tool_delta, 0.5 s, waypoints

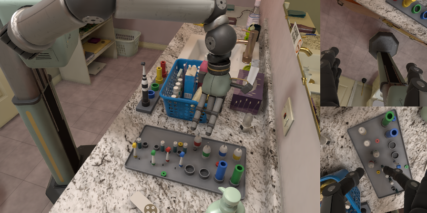R 171 466 522, 8 99 -8, -56 -2 -83, 37, tips 0 -28 145, 23 103 129, 0 27 146, -23 103 129. L -203 324 1109, 0 100 0, 6 0 -100, 126, tips 0 76 145, 23 -74 147, 0 -74 147, -23 -74 147. Base. Camera 670, 0 64 77, 100 0 0

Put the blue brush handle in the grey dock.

R569570563500503491501t500499500i500500500m500500500r500500500 L500500500 B500500500
